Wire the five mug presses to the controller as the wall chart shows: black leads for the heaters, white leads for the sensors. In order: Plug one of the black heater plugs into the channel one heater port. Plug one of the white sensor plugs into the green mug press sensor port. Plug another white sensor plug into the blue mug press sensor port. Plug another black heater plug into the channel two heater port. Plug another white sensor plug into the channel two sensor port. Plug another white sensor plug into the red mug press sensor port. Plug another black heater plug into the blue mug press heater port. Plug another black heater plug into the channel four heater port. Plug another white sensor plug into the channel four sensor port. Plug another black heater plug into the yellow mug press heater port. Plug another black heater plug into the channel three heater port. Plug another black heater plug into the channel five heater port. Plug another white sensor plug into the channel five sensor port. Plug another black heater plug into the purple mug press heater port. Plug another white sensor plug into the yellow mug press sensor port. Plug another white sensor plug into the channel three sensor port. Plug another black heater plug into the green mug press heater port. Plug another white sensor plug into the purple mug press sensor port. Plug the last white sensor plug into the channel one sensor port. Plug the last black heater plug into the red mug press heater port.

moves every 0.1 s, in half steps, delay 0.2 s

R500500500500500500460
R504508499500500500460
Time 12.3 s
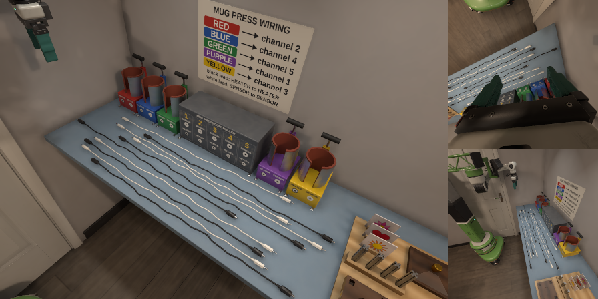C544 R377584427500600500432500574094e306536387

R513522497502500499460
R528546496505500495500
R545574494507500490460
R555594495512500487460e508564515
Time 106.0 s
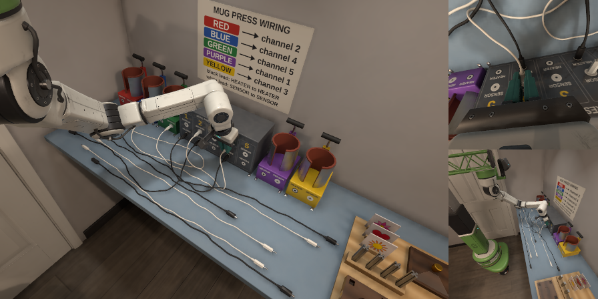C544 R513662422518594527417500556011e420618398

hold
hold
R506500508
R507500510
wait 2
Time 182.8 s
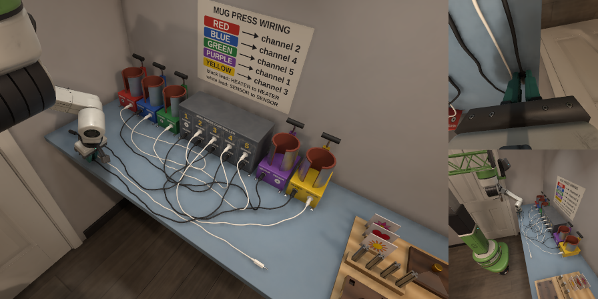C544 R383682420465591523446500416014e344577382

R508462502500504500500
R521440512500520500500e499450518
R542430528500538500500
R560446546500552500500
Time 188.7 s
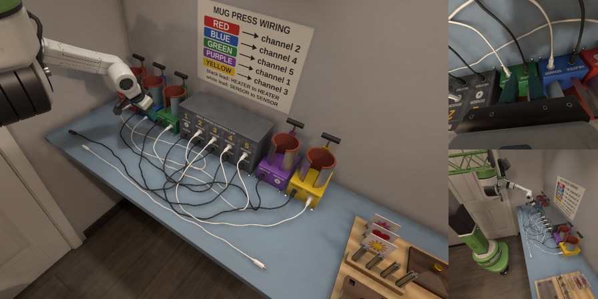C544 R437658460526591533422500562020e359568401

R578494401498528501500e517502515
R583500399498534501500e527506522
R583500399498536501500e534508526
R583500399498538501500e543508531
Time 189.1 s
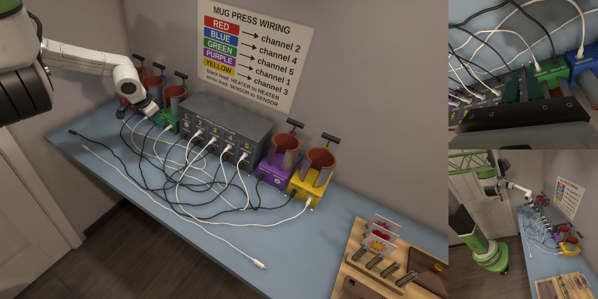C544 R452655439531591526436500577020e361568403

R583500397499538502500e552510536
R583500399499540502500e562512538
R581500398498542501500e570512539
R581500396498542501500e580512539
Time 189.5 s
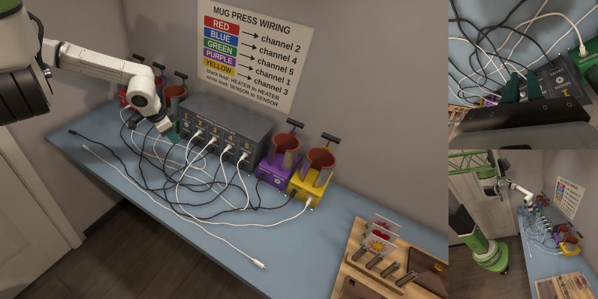C544 R470655418536592516460499592020e372570411

R579500396499542502500
R577500395499542502500
R575498395499542502500
R575498395499542502500
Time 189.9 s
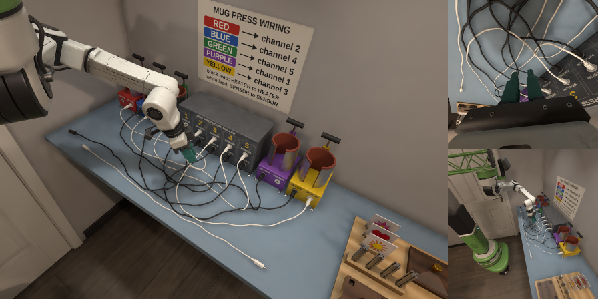C544 R487655396538593504491500600020e391574419

R574500394499540502500e622516516
R572500393499538502500
R570500393501536502500
R568500390501534502500
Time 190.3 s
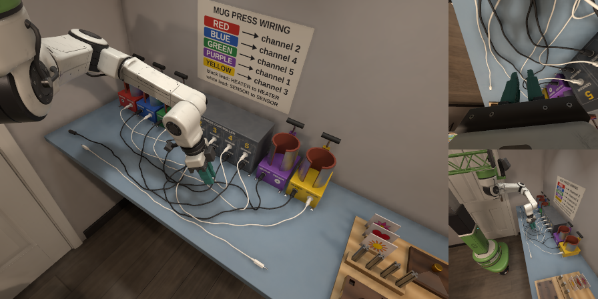C544 R503655373535593492521500598020e416578422

R566504390499532502500e627520476
R566508392500528500500e624520466
R567510394500524500500e621522455
R566512398500522500500e613522447
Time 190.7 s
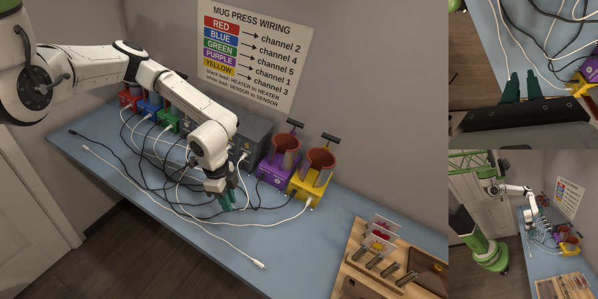C544 R518656350531594485543500590020e444583417

R559516409500518500500e597522444
R548524433500512500500e570522451
R535530456
R526530474
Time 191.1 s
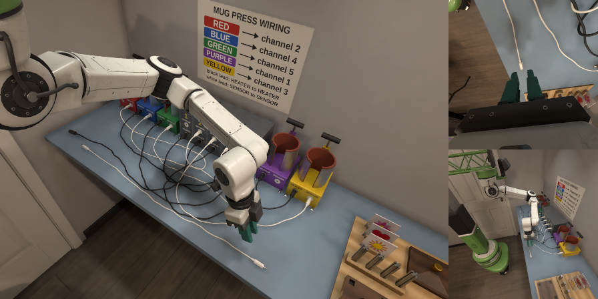C544 R530660331528594481555500584020e465587406

R517524484501500498500
R508512494
hold
hold
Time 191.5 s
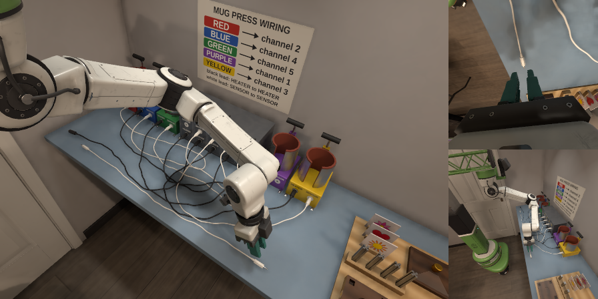C544 R534665327528594481555500583020e469591402

R502510499
R507526496
R510544494
R510554493
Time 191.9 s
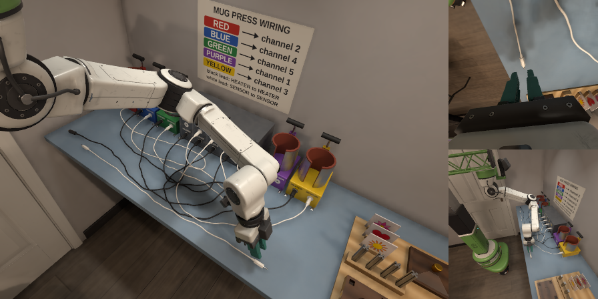C544 R535668326529594481555500583020e469592401

R508554494e505524481
R505546497e502518486
R502534501e499514489
R500522500
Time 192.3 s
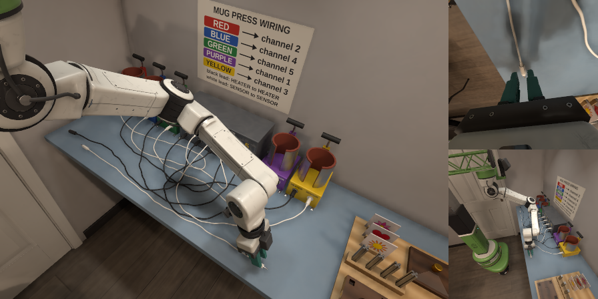C544 R537679325528594481555500583020e470598397

R498510499
hold
R500500500
R500500500500500500480
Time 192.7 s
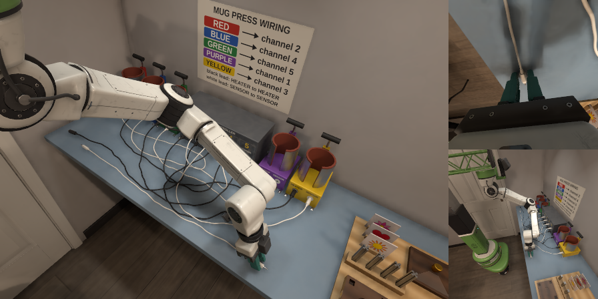C544 R537682325529594481555500583020e469599396

hold
hold
hold
hold
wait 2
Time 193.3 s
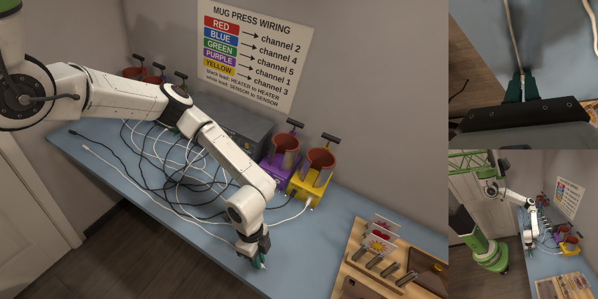C544 R537682325529594481555500583011e469599396

hold
R499482502
R498462506500496500500
R501440525500480500500
R506432543500462500500e486474529
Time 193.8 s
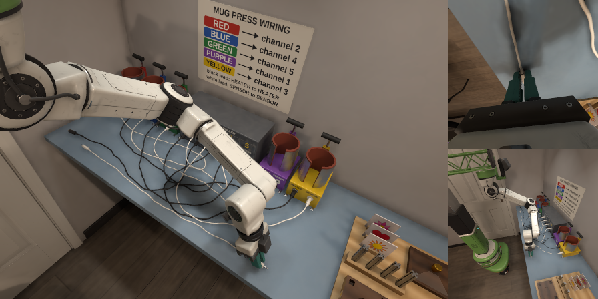C544 R537679326529594482554500584011e469598397

R515446565500448500500
R520472576500440500500
R523488581500436500500
R522496577500436500500e484510504
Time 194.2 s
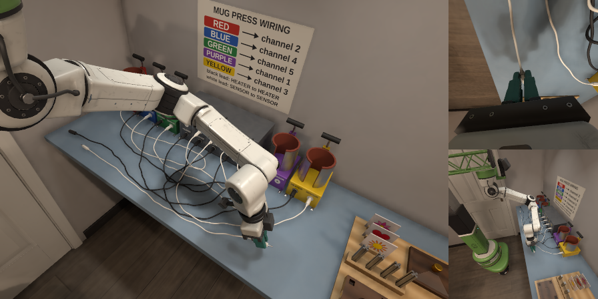C544 R539668338534594492522500598011e464595402

R521498572500438500500e492508500
R519498572500438500500e495510496
R519498572502436501500e498512493
R519498572502436501500e503512490
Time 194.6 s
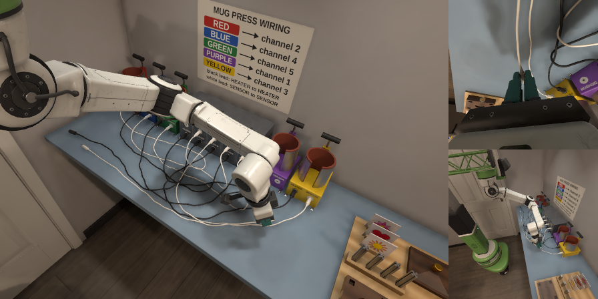C544 R544667355533594508475501597011e461597403

R519498574500436500500e507508491
R519498580500438500500e508504492
R521504581500444500500e511502491
R522512577502454501500
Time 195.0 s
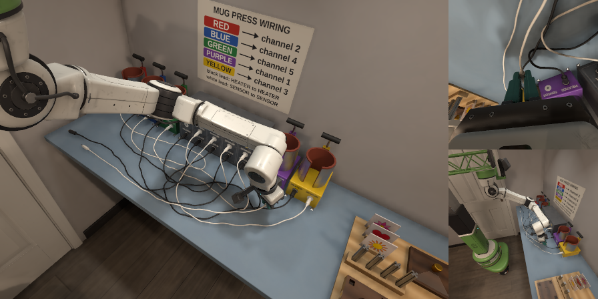C544 R548667371525594522433500575011e462599401

R522528562502470501500
R520538545501484498500
R518530532501494498500
R516512523
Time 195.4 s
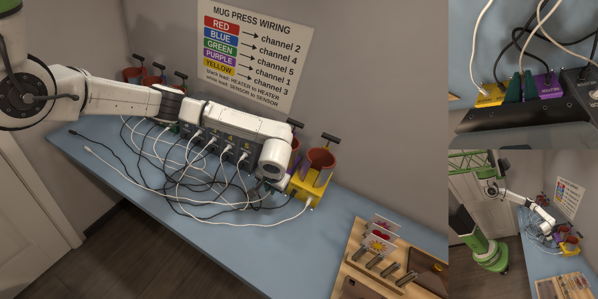C544 R552672385519594528417500556011e465601398

R511502513
hold
hold
hold
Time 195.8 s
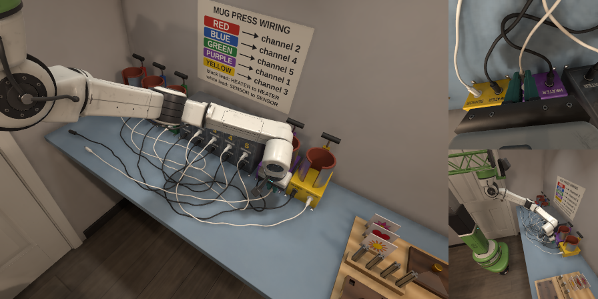C544 R555674388519594528417500556011e466601397

R501500502
R504500507
R509500513
R511498513
R509498513
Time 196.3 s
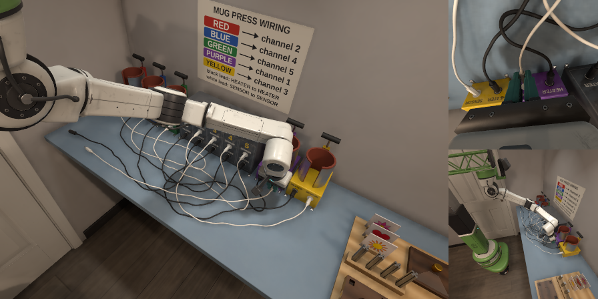C544 R555674390519594528417500556011e467600397

R510500515
R512500518
R512500518
R512500518
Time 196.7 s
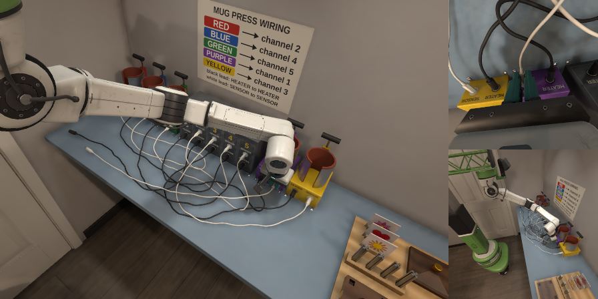C544 R557674391518594528417500555011e468600396

Re505492504
hold
hold
R501500502
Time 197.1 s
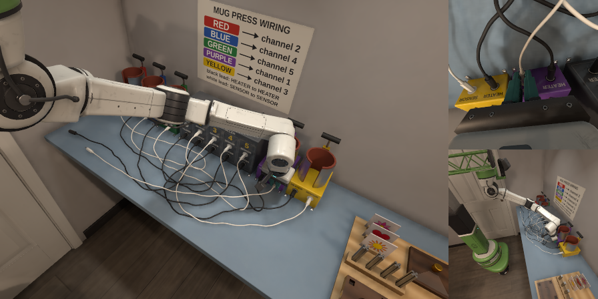C544 R557674392518594528417500555011e469599397

R499500498
hold
hold
hold
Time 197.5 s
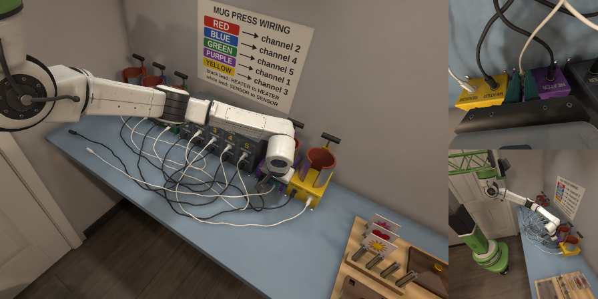C544 R557674392519594529417500556011e468599397

hold
R499498498500500500516
hold
hold
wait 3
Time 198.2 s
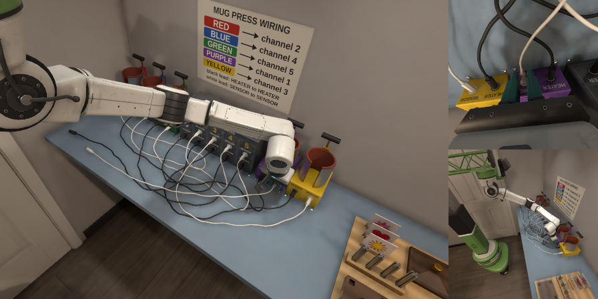C544 R557674392519594528417500556027e468599397

R497492497
R492478492
R485454481500496500492
R476426468500492500500
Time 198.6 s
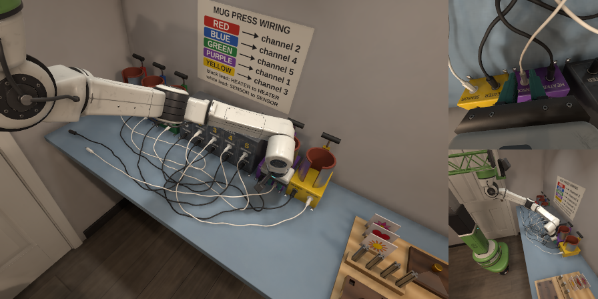C544 R557672391519594528417500556027e467599398

R459420470500488500500e482476528
R435434486500484500500
R411460506499480502500
R393484526499476502500e417512535
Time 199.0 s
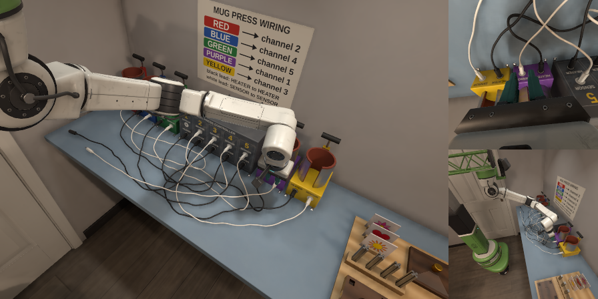C544 R548657386517594530413501549019e462595403

R381496537499472502500e403514535
R378500540499470502500e396516529
R378502540499468502500e395518520
R378502542499464502500e392516513
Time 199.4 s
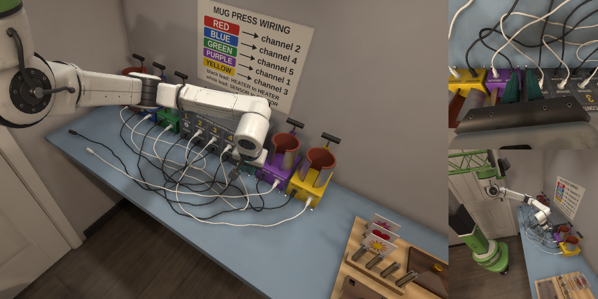C544 R524655393511594533405501531019e443598410

R376502542499462502500e392512507
R376500542499462502500e389510502
R376500542499462502500e390508494
R378500542499460502500e389504487
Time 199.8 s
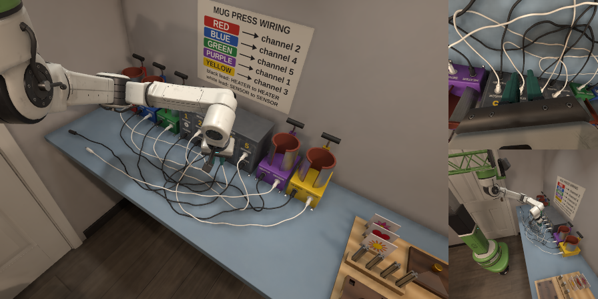C544 R498655401502594534400501505019e419601412

R378500540500458500500e392492486
R377500538500458500500e394470493
R375500537499460502500e394468485
R375500537499460502500e395478468
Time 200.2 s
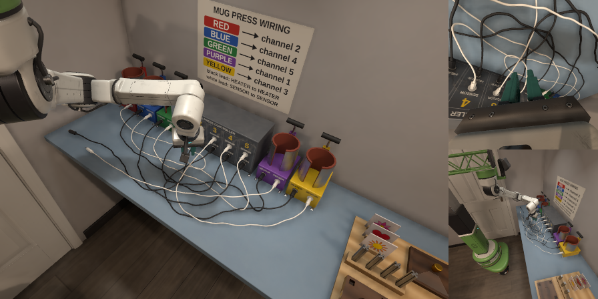C544 R472655410493594533403501476019e395599410

R376500536499460502500e394486456
R379500532499462502500e398484450
R379500530500464500500e404482444
R376500527500466500500e407476438
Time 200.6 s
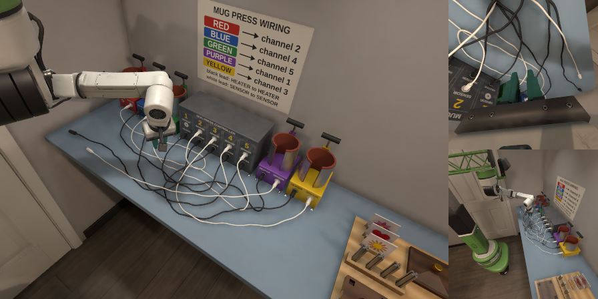C544 R445655417483594529414500449019e372595401

R375500523499468502500
R376502519499470502500
R375506515500472500500
R376508513500474500500e432474423
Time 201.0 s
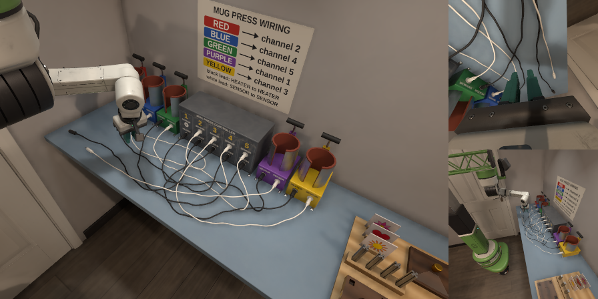C544 R419656422476594524429500430019e353590386

R378510511500478500500e442470427
R382512514500482500500e453486422
R398518515500486500500
R427526517502490501500
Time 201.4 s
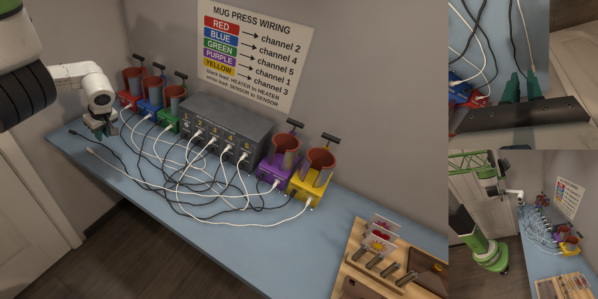C544 R393658425473594520441500419019e341585369

R453530518
R471530515
R485522510
R495510505
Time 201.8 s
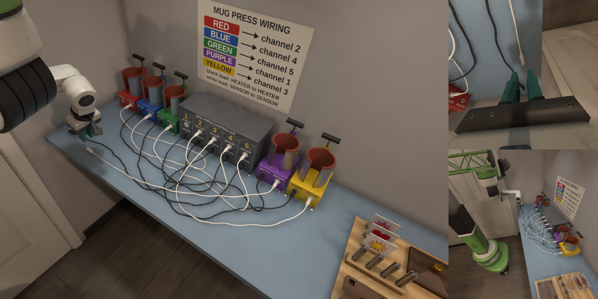C544 R381664428472594519445500416019e339587363

hold
hold
R499510502
R497526503
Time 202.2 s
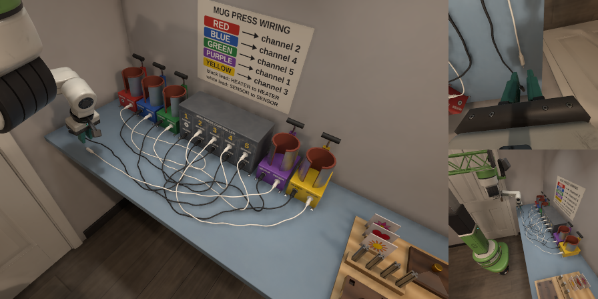C544 R380666429472594519445501416019e339587363

R496544505
R497556503500502500500
R497556503e513520506
R498546501
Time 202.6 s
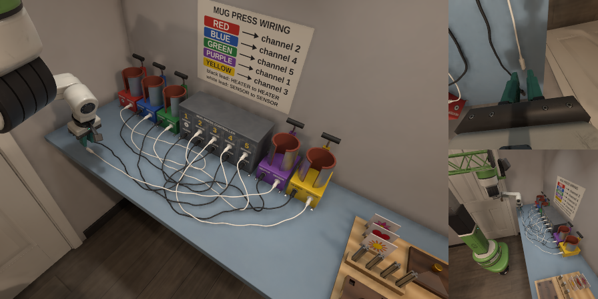C544 R379674430472594519445500417019e341592362

R500532500
R500522500
hold
R501504498
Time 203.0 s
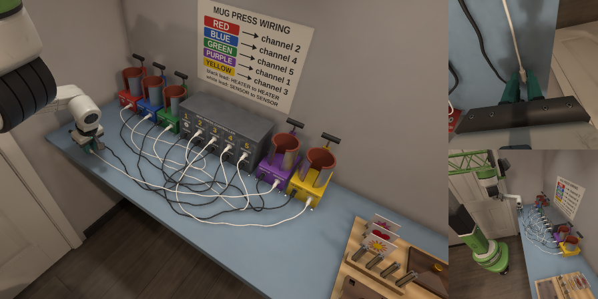C544 R379682430472594519444500417019e343595363

R501500498500500500481
hold
hold
hold
hold
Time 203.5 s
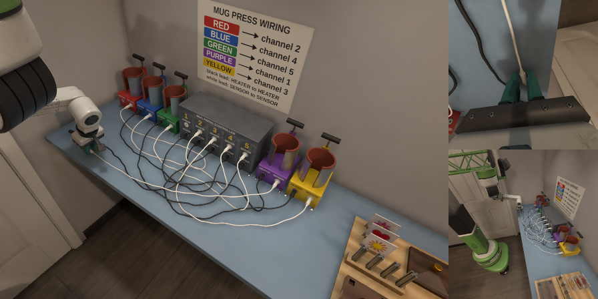C544 R379682430472594519444500417012e343595363

hold
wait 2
R505486497
R512468493500502500500
R527444491500512500500
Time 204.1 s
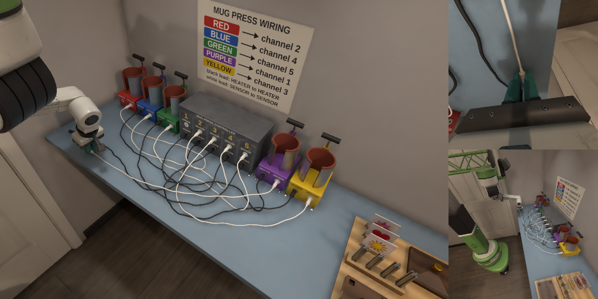C544 R379681430472594519444500417011e343595363

R548430493500524500500
R570430501500538500500e497460539
R588440510498548501500e508462558
R599452518498556499500e519468566
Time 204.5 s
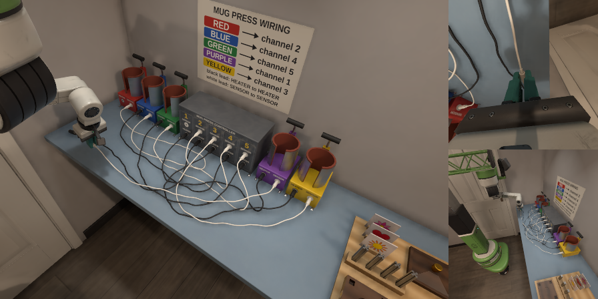C544 R389668429475594524431501427011e341588366

R600462522500560500500e523472565
R597470523500560500500e526474563
R596476521500560500500e529476560
R595480518501560498500e530476556
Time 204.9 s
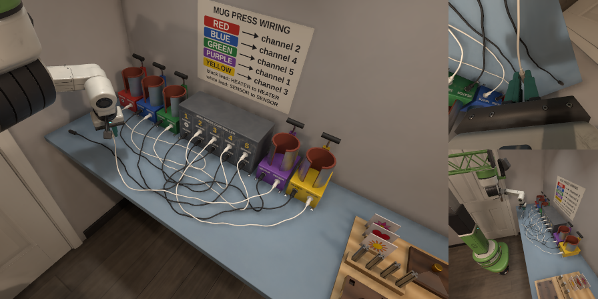C544 R410660433487594531407499463011e345582380

R596484515501562498500e534478555
R598490513500562500500e542482558
R603494512500560500500e550486560
R611498513501558498500e560492561
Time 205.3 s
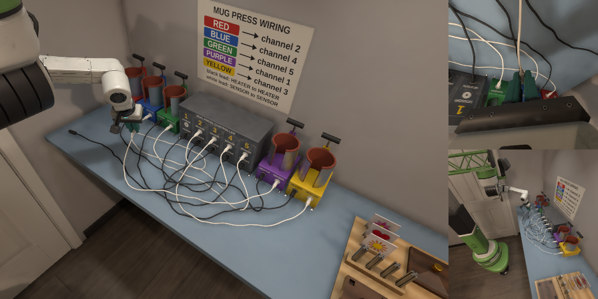C544 R431656437502594534400499508011e353577393

R615502512501556498500e568496561
R611506513500548500500e573498558
R598512513500536500500
R569520520501522498500
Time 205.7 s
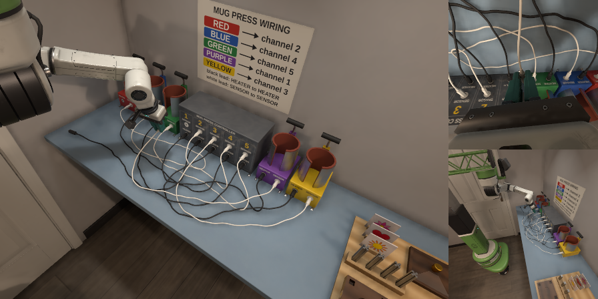C544 R454657440516594530412500547011e368576407

R541526524
R522520527500502500500
R516508523
R508500515
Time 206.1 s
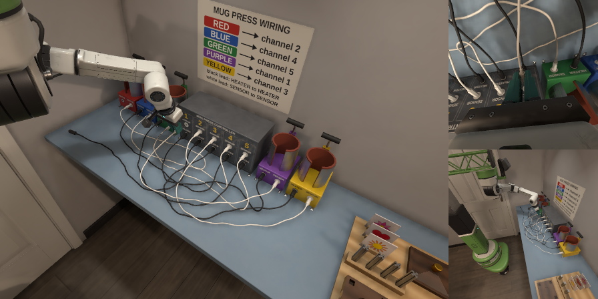C544 R465662445519594528417500555011e378579411

hold
R500500500
hold
hold
hold
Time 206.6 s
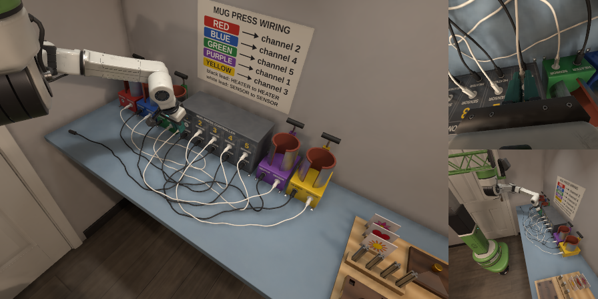C544 R467662446519594528417500555011e379580412

R501500504
R506500508
R509498511
R509498513
R508500515
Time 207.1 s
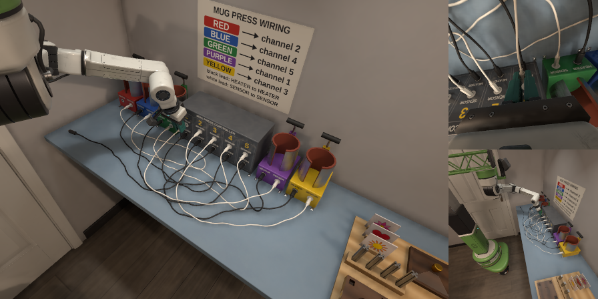C544 R468662448519594528417500555011e380580413

R510500515e512496508
R512500516e512496508
R512500518e513498506
hold
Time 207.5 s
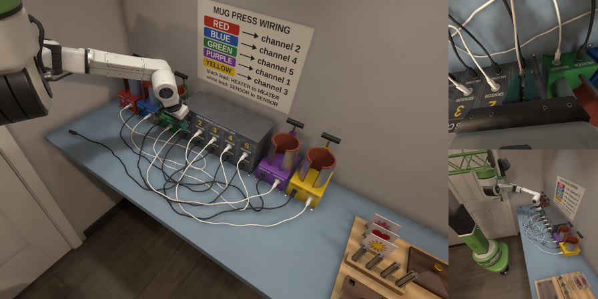C544 R469662450518594527417500555011e383579414

hold
hold
hold
hold
